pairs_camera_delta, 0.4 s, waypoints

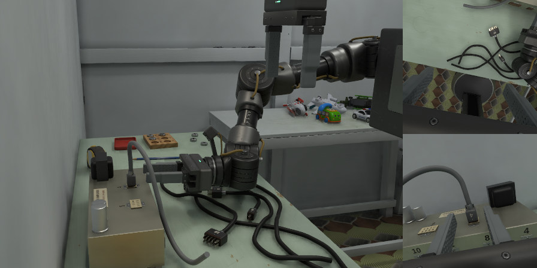R -108 83 825, -96 0 -26, -26 -27 93, 44. L 135 -93 604, -1 96 27, -25 -26 93, 110. Camera 402, 1 -96 -27

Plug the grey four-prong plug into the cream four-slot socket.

R: position x=+32 y=-35 z=+0 rotation rx=+0.0 ry=+0.1 rz=+0.1 | L: position x=+0 y=+0 z=+0
